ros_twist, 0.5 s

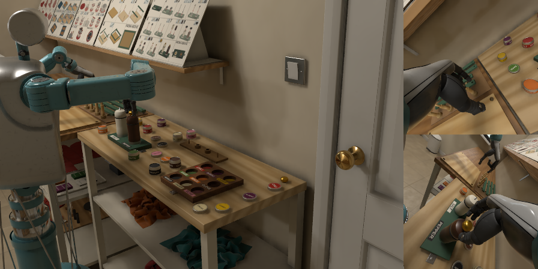R 465 -10 160, 0 -1 -100, 7 100 -1, 45, tips 15 17 125, 24 77 126, 6 77 125. L 428 400 173, 1 -10 -100, -99 -10 0, 43, tips 15 -7 125, 15 -86 125, 6 -44 74. Base. Camera -211 -1596 656, 51 79 -34, 83 -55 -4

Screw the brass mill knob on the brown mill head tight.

right_twist: {linear: {x: 0.035, y: -0.049, z: 0.000}, angular: {x: 0.00, y: 0.00, z: 0.00}}
right_gripper: {position: 0.046}
right_thumb: {thumb_x: 0.000, thumb_y: 0.000, thumb_z: 0.000}
right_index: {index_x: 0.000, index_y: 0.000, index_z: 0.000}
right_middle: {middle_x: 0.000, middle_y: 0.000, middle_z: 0.000}
left_twist: {linear: {x: 0.000, y: 0.000, z: 0.000}, angular: {x: 0.00, y: 0.00, z: 0.00}}
left_gripper: {position: 0.043}
left_thumb: {thumb_x: 0.000, thumb_y: 0.000, thumb_z: 0.000}
left_index: {index_x: 0.000, index_y: 0.000, index_z: 0.000}
left_middle: {middle_x: 0.000, middle_y: 0.000, middle_z: 0.000}
cmd_vel: {linear: {x: 0.000, y: 0.000}, angular: {z: 0.000}}
